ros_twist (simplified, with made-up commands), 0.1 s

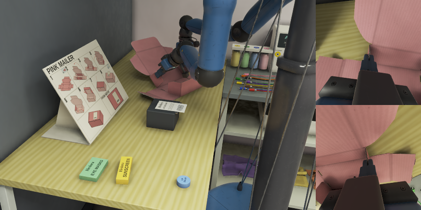R 607 -102 75, 0 0 -100, 23 -97 0, 2. L 537 112 77, 67 16 -72, 23 -97 0, 2. Base. Camera -668 978 617, 73 -53 -43, -57 -82 3

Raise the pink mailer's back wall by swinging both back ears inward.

right_twist: {linear: {x: -0.004, y: 0.000, z: -0.001}, angular: {x: 0.00, y: 0.00, z: 0.00}}
right_gripper: {position: 0.000}
left_twist: {linear: {x: 0.005, y: -0.005, z: -0.007}, angular: {x: 0.02, y: -0.06, z: -0.07}}
left_gripper: {position: 0.026}
cmd_vel: {linear: {x: 0.000, y: 0.000}, angular: {z: 0.00}}
